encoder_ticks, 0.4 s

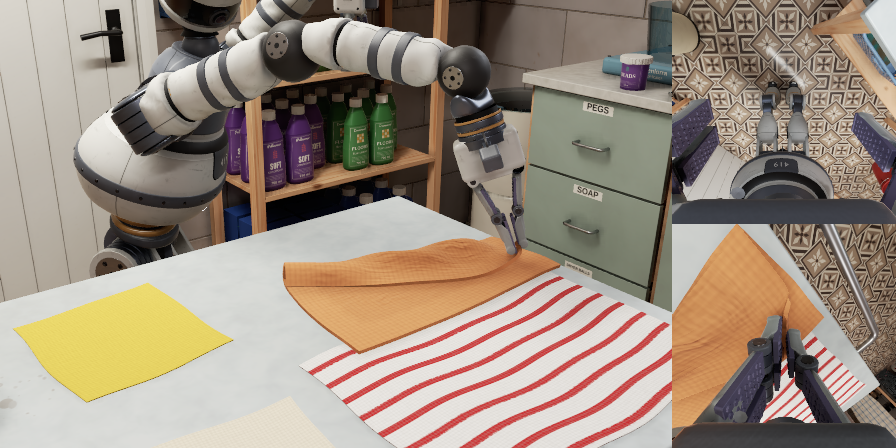R joints 142 9 -28 40 23 -62 -119, 624 -410 43, 34 -11 -93, 94 8 34, 3. L joints 157 7 85 75 -45 -103 71, 344 -8 196, 0 0 -100, 0 -100 0, 120. Torso joints 389. Camera 543 -1384 451, -15 91 -38, 99 16 -1
3659,2149,1726,2502,2304,1339,694,3,3837,2132,3018,2905,1534,881,2858,120,389

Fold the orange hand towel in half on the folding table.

3654,2144,1731,2508,2308,1366,698,5,3837,2132,3018,2905,1533,881,2858,120,389
